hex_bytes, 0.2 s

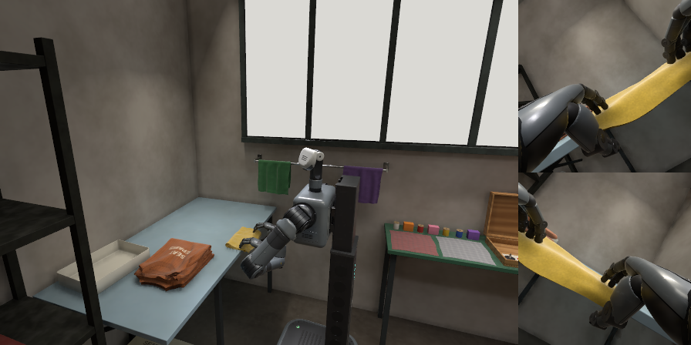R -9 887 1734, -73 68 12, -64 -73 24, 60, tips 17 8 124, 27 85 125, 6 85 125, -16 85 121. L -78 890 1555, -67 67 32, 63 74 -23, 61, tips 17 -9 123, 27 -86 125, 6 -86 125, -16 -86 121. Base. Camera 1680, 0 26 97, 100 1 0

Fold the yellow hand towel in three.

7FD7F78207248107F05E380080080080080080080080F8078008008007FD8028148E380980F6268008008008008008008008008008017FB7F3800800800
